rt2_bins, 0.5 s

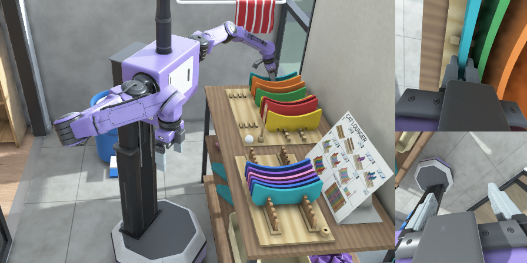R 330 -428 419, 0 0 -100, 0 -100 0, 94. L 285 834 87, 25 17 -95, 56 -83 0, 15. Base. Camera 838 -1285 1244, -35 73 -59, 89 46 4

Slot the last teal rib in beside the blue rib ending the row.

0 128 128 128 128 128 128 0 134 110 213 128 128 128 238 128 128 128
